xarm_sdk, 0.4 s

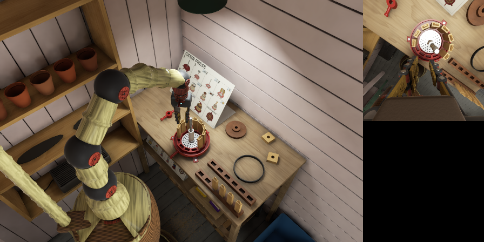R 425 -347 264, 0 1 -100, -27 -96 -1, 28. Base. Camera -497 -314 1442, 61 -2 -79, -9 -99 -5
arm.set_servo_cartesian([425.0, -347.0, 264.0, -179.7, 0.2, -15.9])
arm.set_gripper_position(181)
base.move(0.0, 0.0, 0.0)

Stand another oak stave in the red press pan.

arm.set_servo_cartesian([317.2, -398.9, 244.8, -179.5, 0.2, 3.7])
